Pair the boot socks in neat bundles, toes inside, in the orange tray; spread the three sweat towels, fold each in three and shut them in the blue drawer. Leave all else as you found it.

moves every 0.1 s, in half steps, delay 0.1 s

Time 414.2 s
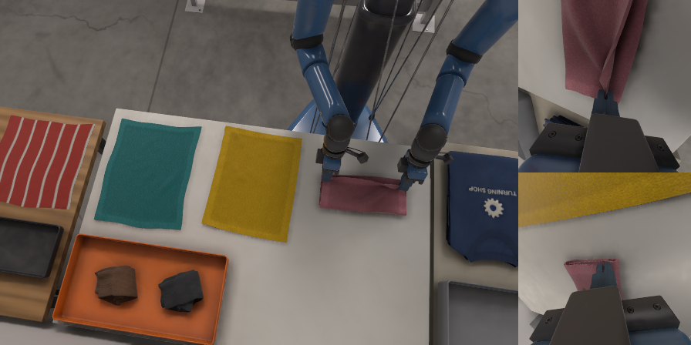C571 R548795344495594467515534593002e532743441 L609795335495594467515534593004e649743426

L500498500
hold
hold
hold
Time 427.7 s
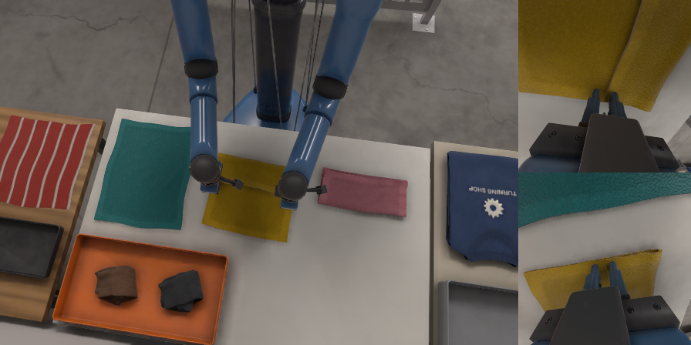C571 R458797341502599511516489598020e453740414 L517797328501599511516489598020e546739396

hold
hold
hold
R495486472496500501517 L495486472494500502517
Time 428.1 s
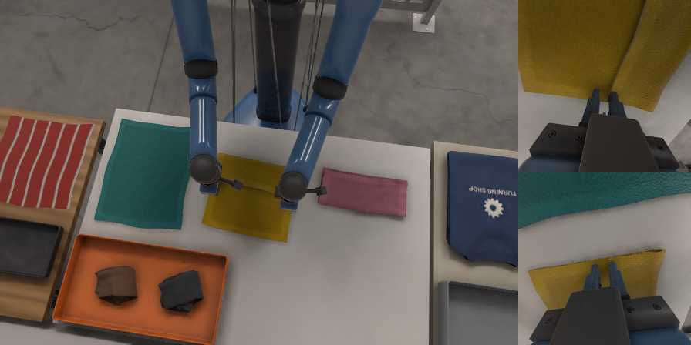C571 R459796341502599510516490598020e453740415 L517796328501599510516489598020e546739396

R490476445490500503500 L490476445490500501500
R487482435492500502500 L489482433492500500500
R486494431496500501500 L488494431
R484500430496500501500 L488500429496500501500
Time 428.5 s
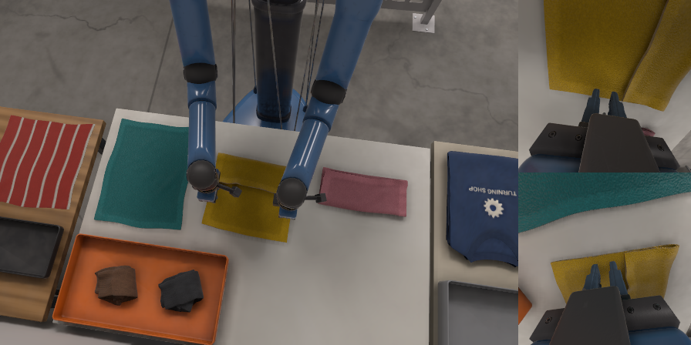C571 R456793327501600505516494599030e453736404 L515793314501600505516495599034e543734386

R480502433496500501500 L486500429
R479502435496500501500 L486500431496500501500
R480500439496500499500 L487500435
R489500464 L492500461
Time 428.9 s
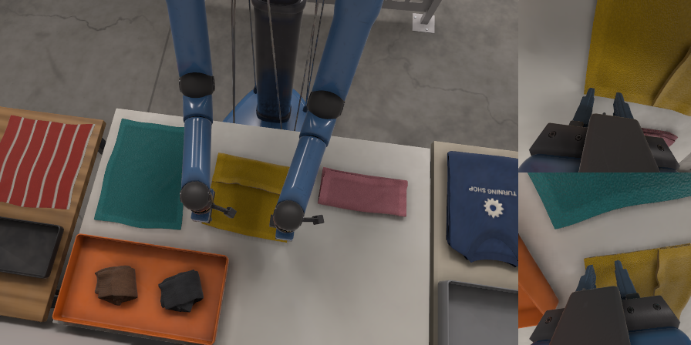C571 R452794313501600503516497599037e451728391 L512794298500600503516497599037e538724371

R497498488498500501500
R501498502
hold
hold
